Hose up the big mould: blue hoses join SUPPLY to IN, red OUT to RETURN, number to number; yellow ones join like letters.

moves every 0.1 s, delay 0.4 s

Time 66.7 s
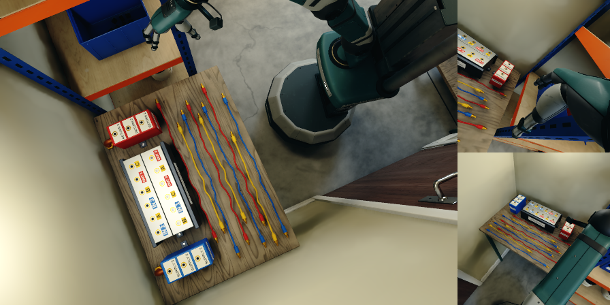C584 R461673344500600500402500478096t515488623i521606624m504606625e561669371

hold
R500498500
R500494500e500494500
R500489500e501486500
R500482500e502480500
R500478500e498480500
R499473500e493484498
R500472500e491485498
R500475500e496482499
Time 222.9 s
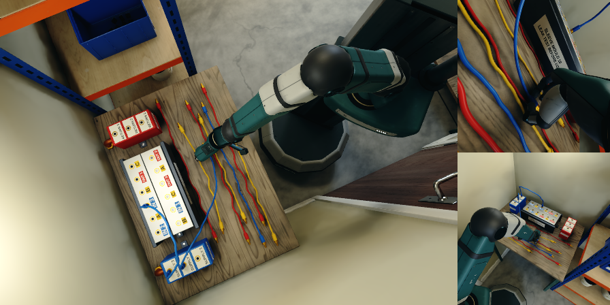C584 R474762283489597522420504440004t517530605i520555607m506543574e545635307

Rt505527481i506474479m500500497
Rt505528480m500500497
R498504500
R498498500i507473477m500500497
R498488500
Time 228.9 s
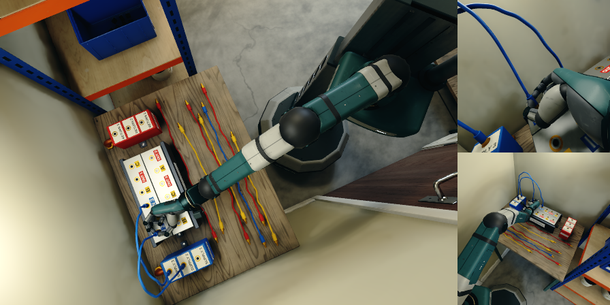C584 R438730210466529410406488532001t520533608i519555609m506545563e539663284

R500502500
R502503501
R503505502
R503507503
hold
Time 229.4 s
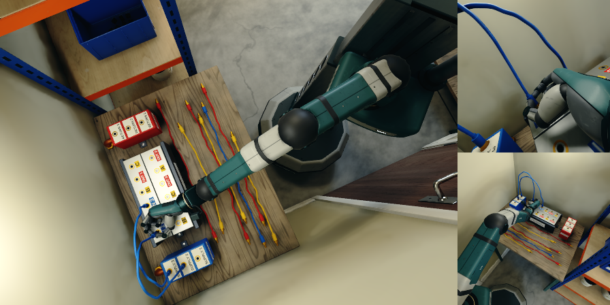C584 R436730209466529410406488532001t520534608i518555609m506545563e538665284

hold
hold
hold
R502506501
hold
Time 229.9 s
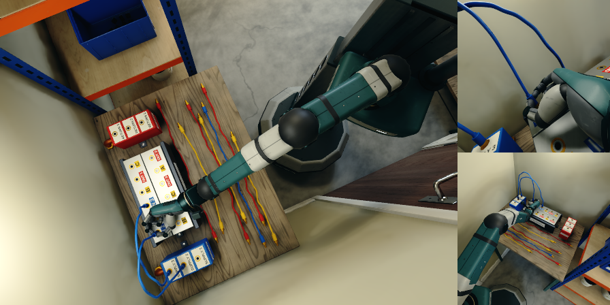C584 R437730210466528410406488532001t521534608i519555609m506545563e538665284

hold
Ri507473475
hold
hold
R501503501
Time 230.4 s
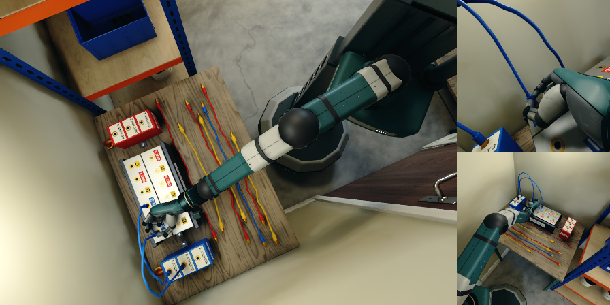C584 R437730210466528410406488532001t521534608i519555609m506545563e538665284

R501500500
R501497500
R500493500
R500493500
R500497501
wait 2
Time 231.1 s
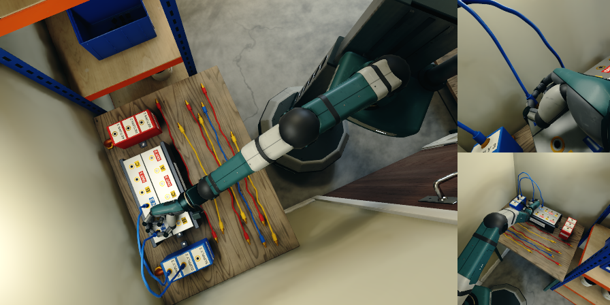C584 R437730210466529410406488532001t520534608i519555609m506545563e539664284

hold
hold
R500502498
R501504497500500501500
R501506498
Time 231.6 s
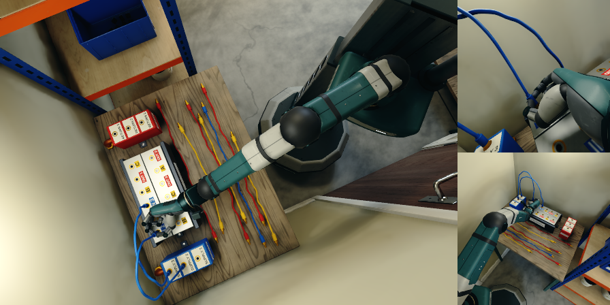C584 R437728210466529410406488532001t520534608i519555609m506545563e539662284

R500506499
R498503499500500500500
R496502498t500527481
R495502497
R495502497
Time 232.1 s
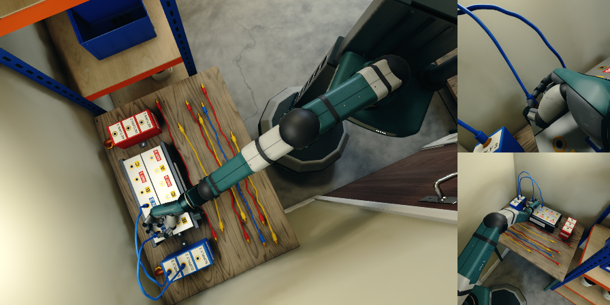C584 R437729209466528410406487531001t520534608i519555609m506545563e539664284

R496501497
R498501499
R500502501
R502503504
R504504506i507472474
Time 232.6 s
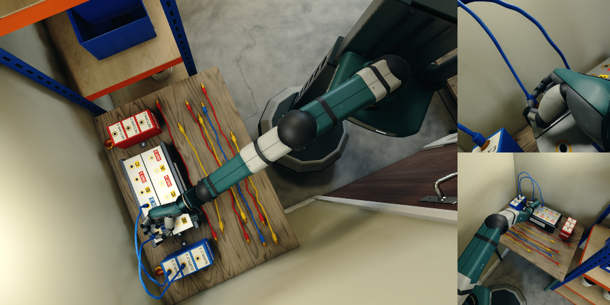C584 R435730208466528410406487531001t520534608i518555609m506545563e538667283

R505506506
R504505504
hold
hold
hold
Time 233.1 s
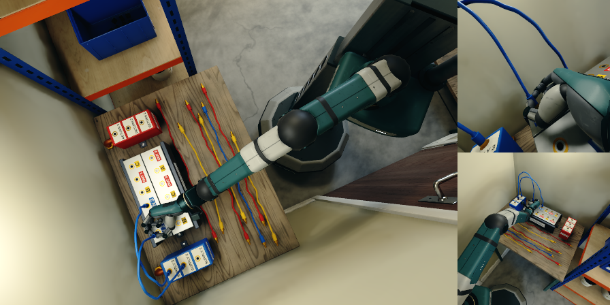C584 R436731209466528410406487532001t520534608i519555609m506545563e538666284

hold
R501502502
hold
hold
hold
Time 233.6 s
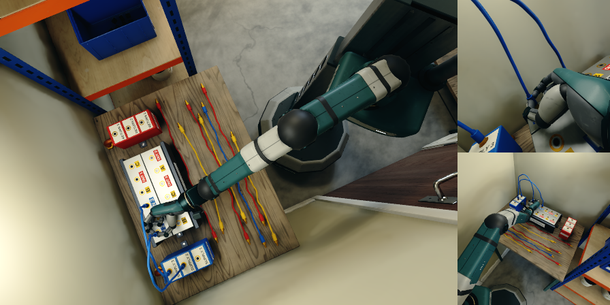C584 R437731209466528410406487532001t520533608i519555610m506545563e538666284

hold
Rt500520488i505478483
R501500501t500506497i501492496
Rt500499500i500501500
R501500501500500499500t500497500i500504500
R501497500500500497500t500495499i500507499m500500501
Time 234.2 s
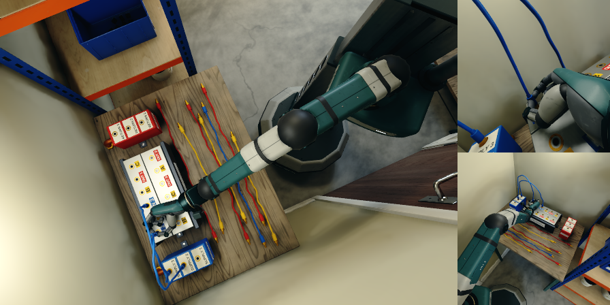C584 R437731210466528410406487532001t519533608i519555610m506545563e538666284

R500494499500500495500t499492500i499510498m500499505
R500491499500501494500t499497499i499507499m500500506
R501492500500501494500t499501499i499503499m500500506
R501495500500500496500t499504499i500499500m500500506
R500498499500500498500t499503499m500499505
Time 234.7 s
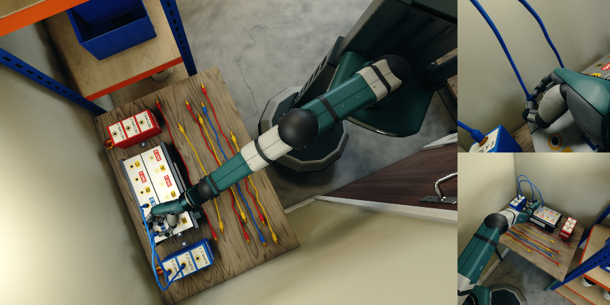C584 R437731210466528410406488532005t519531608i519558610m506545563e538665284

hold
R500500500m500500502
Rt500504500i500494500
R500499500
R499498499t500504500
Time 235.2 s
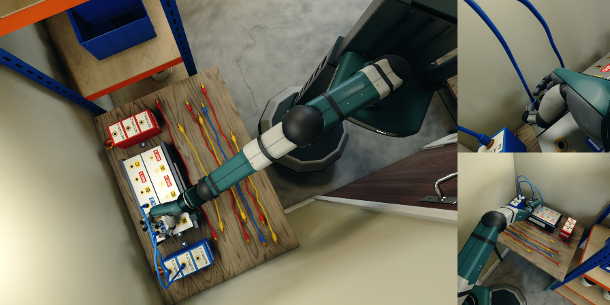C584 R437728209468531411405497532010t518529607i518565608m506544572e540661285

R499498499499500501500i501494500
Rt500502500i501494500
R500501500500500500500t500502500i501494500
Rt500503500i500495499
Rt501504497i501494496
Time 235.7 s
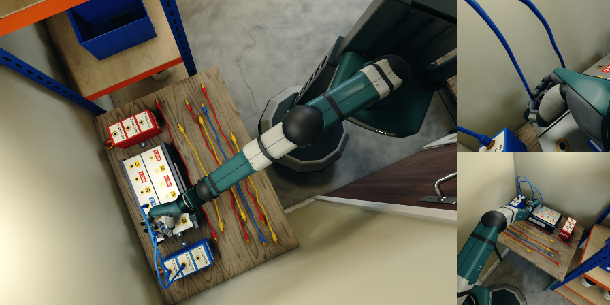C584 R437728209468531410405497532003t518533607i518559608m506543574e540660285

Rt502517490i504483488m500500498
Rt504526481i507475478m500500497
Rt504528479i507474476m500500497
Rt504528479m500500497
Ri507474477m500500497
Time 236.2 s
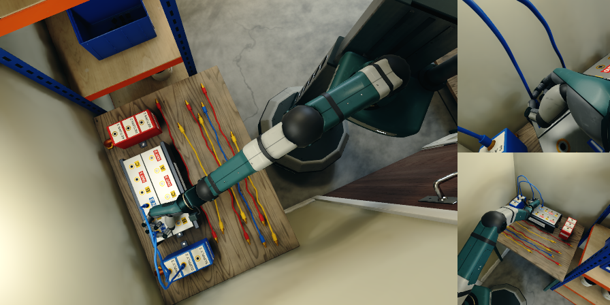C584 R437728209468531410405496532000t518535607i519554609m506543574e540661284

Rm500500497
Rt502525481i506475477m500500497
Rm500500497
R500500500t503525481m500500497
Rm500500497
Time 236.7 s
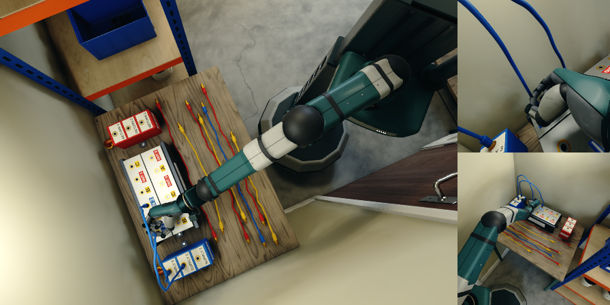C584 R437727209468531410405496532000t520540603i520550606m507543569e540661285

Rt503526481
Rm500501498
hold
Rt501520486i505480483m500500501
Rt499506496i501495494m500500506
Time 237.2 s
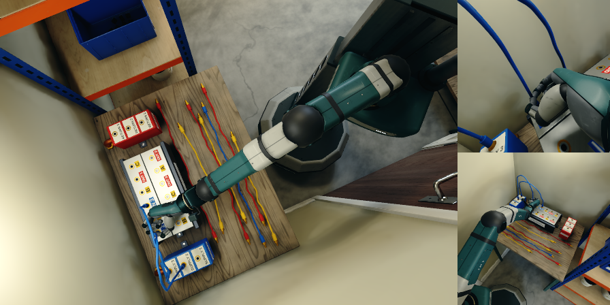C584 R437727209468531410405497532000t520541604i520550607m507544564e540660285

Rt498494502i499508500m500499509
Rt498492503i499511501m500500506
Rt497491503i498511501
Rt498493502i499506500m499500502
Rt499498500i499501500
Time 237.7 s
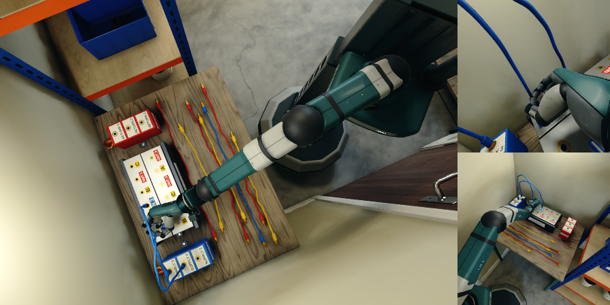C584 R437727209468531410405497532000t520541604i519551607m507544567e540660285

R500500500t500501500i500499500m500500502
R500501501i500498500m500500502
R501502502
hold
hold
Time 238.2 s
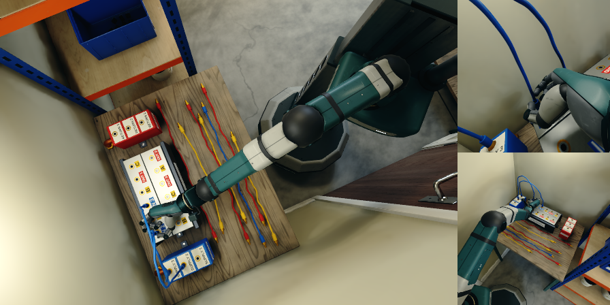C584 R437727209468531410405496532006t517532607i518563608m506543572e540660285

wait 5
Rt500503500i500495500
hold
Ri500495500
Rt500501500i500497500
Rt501506495i502492495m500500499
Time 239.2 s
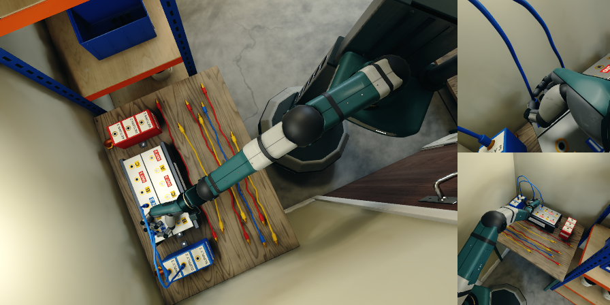C584 R437728210468531410406496533004t517533607i518561608m506543574e540660285

Rt502514491i503486491m500500497
Ri503486491
Rt501515491i502486492m500500497
Rm500500497
Rt501514492i502488493m500500497
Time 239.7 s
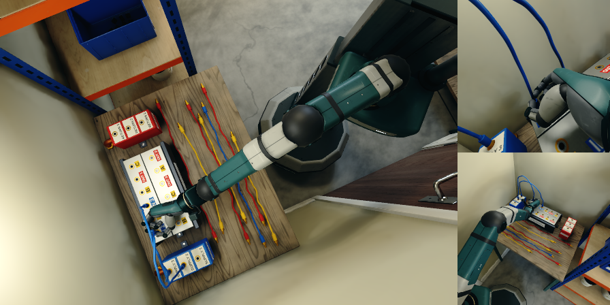C584 R437728210468531410406496533000t518536606i519555607m506543573e540660285

Rt501516491i502486492m500500497
Rt502519488i503484489m500500497
Rt502522486i504481487m500500497
Rt502519488i504483489m500500497
Rt501515491i503487492m500500497
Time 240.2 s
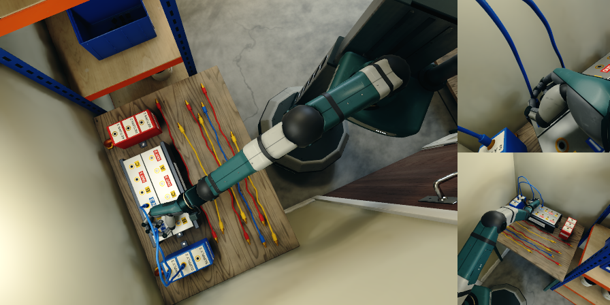C584 R437728209468531410406497533000t519537606i520554607m506543568e540660285

Rm500501498
Rm500501498
Rm500501499
hold
R500500499
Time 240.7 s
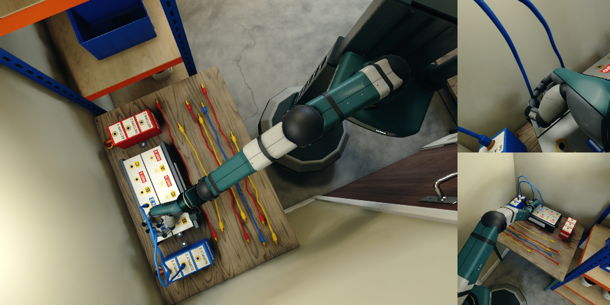C584 R437728210468531410406496533000t518537606i519554607m506543564e540660285

R499501498
R499502497
R500504498
R500507499t502518489i504484490
R500512500t502521487i504482488
R500517500t503523484i505480485
R500521500t503526481i505478482
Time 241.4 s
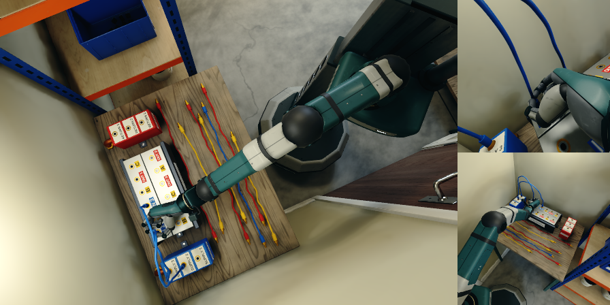C584 R437728209468531410405496532000t518537606i519554607m506545563e540661284

R500523500t504528478i506476480
Rt504529478i506475480
hold
hold
hold
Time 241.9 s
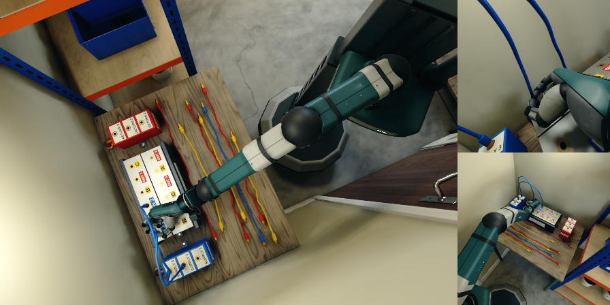C584 R437729209468530410405495532000t519537606i519553606m506545563e539663284

R501514501t503526480i505477482m500500501
R501509501t501515490i502488492m500499504
R501504501t499498499i499504500m500499509
R501499501t499491502i498512502m500501508
R501498500t499489503i498513502m500500506
R501498501t498490503i498512502m500499503
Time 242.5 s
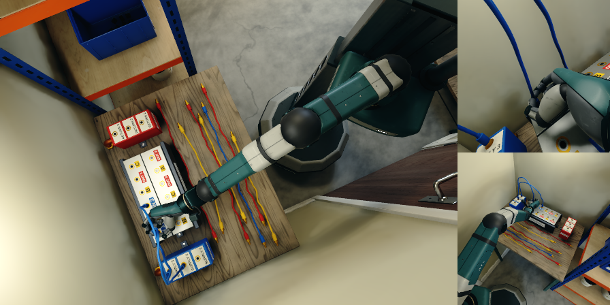C584 R437730208468530410405495532000t519538605i519554606m506545563e539664284

R502495504t499497500i499503500m500499503
R505491510500501500500
R513486518500501500500
R523484525500501500500t500501499
R534485528500501500500i500499500
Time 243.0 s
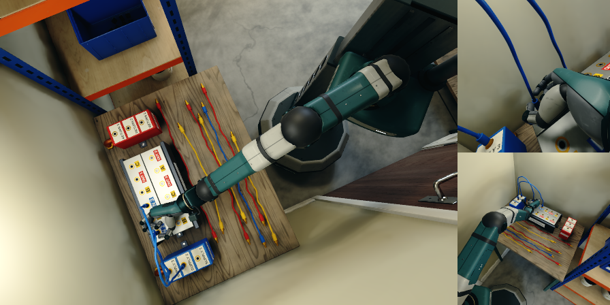C584 R437729209468531410405497532012t518527608i518566608m506544572e539662284

R542488529
R546490529
R546490529500500500500
R547491527502500500500
R547492524505499500500
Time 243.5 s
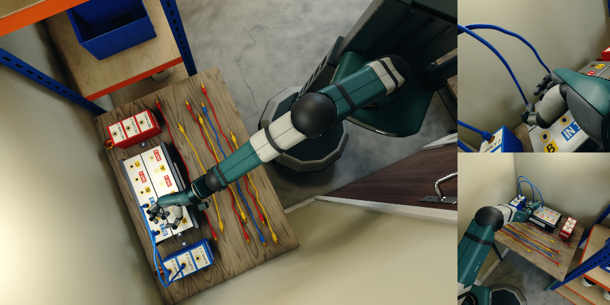C584 R446723219466531411406496534012t517528607i517566608m506543574e544648289

R541497515510497500500
R533502506515494500500
R522507495517493499500
R513509489517492499500
R508509486517492500500
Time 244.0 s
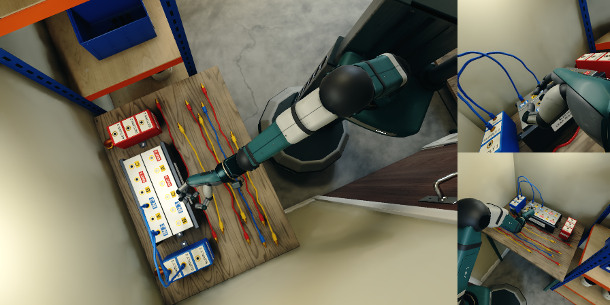C584 R469718235466534412406495534011t517528606i517566608m506543574e555630296

R507509487518491500500
R507509487517491500500
R506509486517490500500
R506511486516490500500
R506510487516490500500
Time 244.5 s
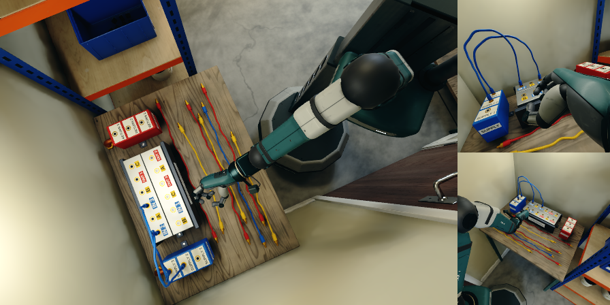C584 R480722234476558422403487520011t517528606i517566608m506543574e561624297

R507510487516489500500
R507509487516489500500
R506510486515488500500
R506511486514488500500
R506516487514488500500
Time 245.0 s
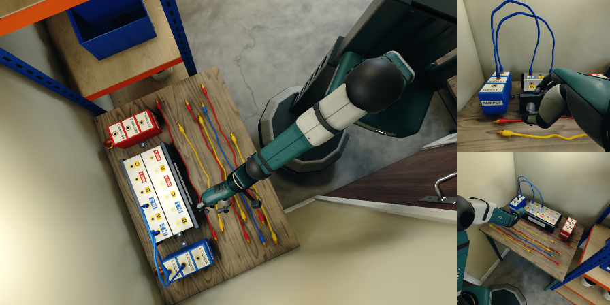C584 R484728228489579439401484498011t517528606i517566608m506543574e563624295

R506521488513488500500
R505529490511490500500
R503533493507493500500
R501529496504496500500
R500522498
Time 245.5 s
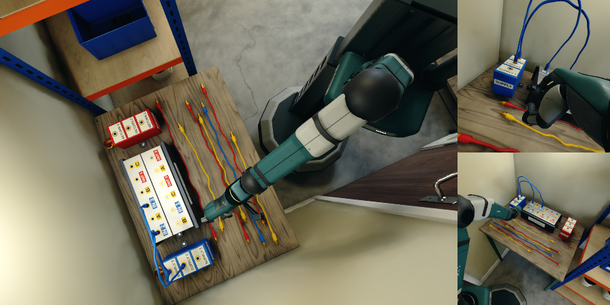C584 R488734222499592462404488473011t517528606i517566608m506543574e562627291

R500512499
hold
hold
hold
R500506497
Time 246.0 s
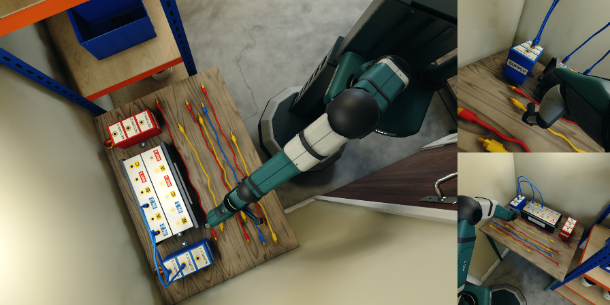C584 R489749219503596474408492461011t517528606i517566608m506543574e557635285

R500512493
R500518492500499500500
R500520493
R500519495
R499516498
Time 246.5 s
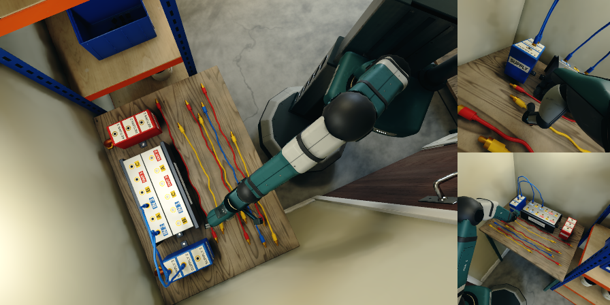C584 R489752218503596473408492461011t517528606i517566608m506543574e556637284

R499511500
R499507500
R500503500
hold
hold
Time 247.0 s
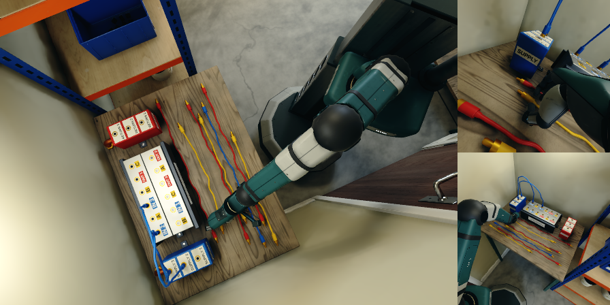C584 R489761215503596473409492460011t517528606i517566608m506543574e553644280

R500500500t500504500i500495500
hold
Ri501495500
Rt501503500i501495500
Rt500502500i500495500
Rt500498500i500495500
